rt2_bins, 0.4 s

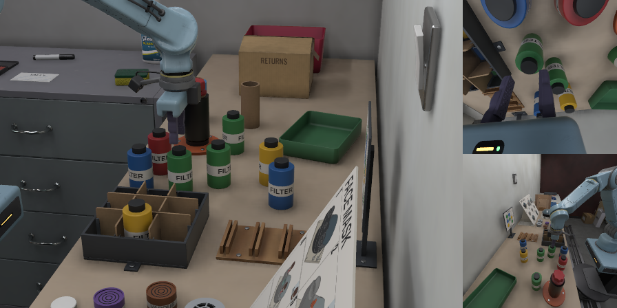R 542 215 129, 1 0 -100, 1 100 0, 39. Camera 864 -1003 643, -16 90 -41, 99 17 -1

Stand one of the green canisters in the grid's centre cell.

0 129 128 121 128 128 130 115
